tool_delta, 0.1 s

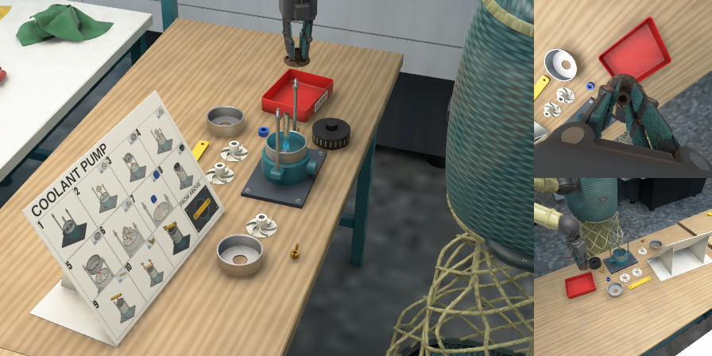R 76 942 1736, 1 100 0, 98 -1 20, 20. Camera 1131, 0 61 79, 100 0 0

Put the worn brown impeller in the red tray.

R532510542500501500480
